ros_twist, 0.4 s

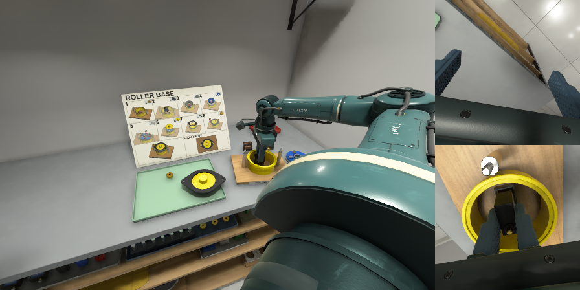R 323 -569 69, -1 0 -100, 73 -69 0, 19. L 442 98 324, 0 0 -100, 0 100 0, 110. Base. Head -48 35. Camera 88 -65 496, 55 -61 -57, -74 -67 0

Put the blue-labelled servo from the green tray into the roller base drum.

right_twist: {linear: {x: -0.001, y: -0.001, z: -0.029}, angular: {x: 0.00, y: 0.00, z: 0.00}}
right_gripper: {position: 0.000}
left_twist: {linear: {x: 0.000, y: 0.000, z: 0.000}, angular: {x: 0.00, y: 0.00, z: 0.00}}
left_gripper: {position: 0.110}
cmd_vel: {linear: {x: 0.000, y: 0.000}, angular: {z: 0.000}}
head: {pan: 0.00, tilt: 0.00}
